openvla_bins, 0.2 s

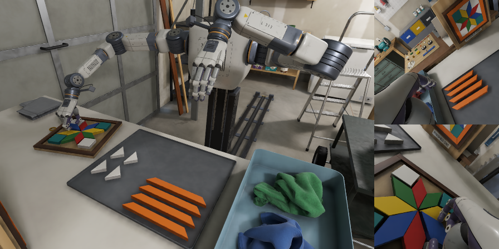R -543 14 1066, 1 86 50, -21 50 -84, 21, tips 17 22 107, 17 70 108, 6 45 63, -10 43 56, -22 42 51. L 43 -107 660, -3 86 52, 45 -45 77, 96, tips 15 12 123, 21 -106 124, 4 -106 125, -13 -107 122, -28 -104 102. Base. Camera 608, 3 -86 -52

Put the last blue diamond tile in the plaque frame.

130 131 129 128 128 128 14 128 128 128 128 128 128 128 128 128 128 128 128 128 128 128 128 128 128 128 128 128 255 128 128 128 128 128 128 128 128 128 128 128 128 128 128 128 128 128 128
